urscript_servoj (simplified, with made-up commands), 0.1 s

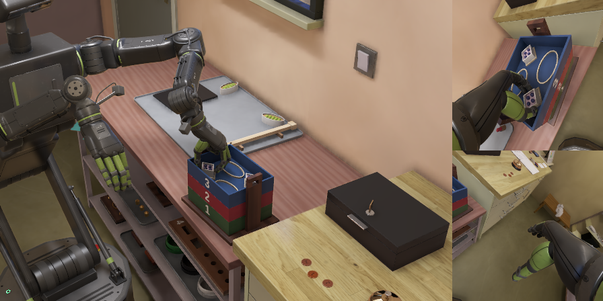R joints 93 18 -71 89 -122 96 -116, 560 -29 274, 0 0 -100, 100 0 0, 96, tips 15 -12 123, 21 106 124, 4 106 125, -13 107 122, -28 104 102. L joints 105 47 -109 95 73 -85 96, 539 291 147, -14 -11 -98, -66 -74 17, 39, tips 16 -20 124, 24 -73 125, 6 -76 125, -10 -42 56, -22 -42 51. Torso joints 367. Base. Camera 1657 -608 1108, -64 55 -54, 65 76 0
right: servoj([1.6263, 0.3138, -1.2370, 1.5466, -2.1353, 1.6685, -2.0333])
right: rq_move(0)
right: set_thumb([0.015, -0.012, 0.123])
right: set_index([0.021, 0.106, 0.124])
right: set_middle([0.004, 0.106, 0.125])
right: set_ring([-0.013, 0.107, 0.122])
right: set_little([-0.028, 0.104, 0.102])
left: servoj([1.8396, 0.8133, -1.9097, 1.6515, 1.2675, -1.4888, 1.6811])
left: rq_move(151)
left: set_thumb([0.016, -0.020, 0.124])
left: set_index([0.024, -0.073, 0.125])
left: set_middle([0.006, -0.076, 0.125])
left: set_ring([-0.010, -0.042, 0.056])
left: set_little([-0.022, -0.042, 0.051])
set_torso([0.367])
set_base([0.000, 0.000, 0.0000])

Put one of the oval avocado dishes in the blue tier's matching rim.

right: servoj([1.6265, 0.3145, -1.2368, 1.5481, -2.1352, 1.6690, -2.0327])
left: servoj([1.8754, 0.8147, -1.8832, 1.6445, 1.2960, -1.5322, 1.6505])
left: rq_move(149)
left: set_thumb([0.015, -0.019, 0.124])
left: set_index([0.024, -0.074, 0.125])
left: set_middle([0.006, -0.075, 0.126])
left: set_ring([-0.010, -0.041, 0.059])
left: set_little([-0.022, -0.041, 0.054])
set_base([0.000, 0.000, -0.0002])
